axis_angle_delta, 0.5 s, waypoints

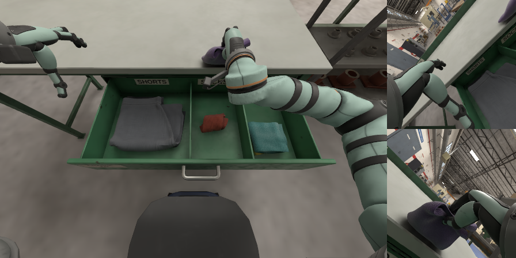R 636 -95 297, 74 0 -68, 67 1 74, 6, tips 11 24 105, 18 42 106, 3 43 106. L 491 267 336, 9 0 -100, -100 -2 -9, 81, tips 13 31 89, 18 -110 90, 3 -110 91. Base. Head 0 45. Camera 246 1 548, 42 0 -91, 0 -100 0

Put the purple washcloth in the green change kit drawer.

right position: 0.0 -4.6 1.3; rotation: 0.03 0.99 -0.17 2.7; gripper: 0.0; thumb: 0.7 4.2 -2.3; index: -0.3 -2.6 -1.6; middle: 0.2 -1.7 -1.0
left position: 0.0 0.0 0.0; rotation: 0.98 -0.13 0.16 0.1; thumb: -0.1 0.1 0.0; index: 0.0 0.0 0.0; middle: 0.0 0.0 0.0
base: 0.0 0.0 0.0
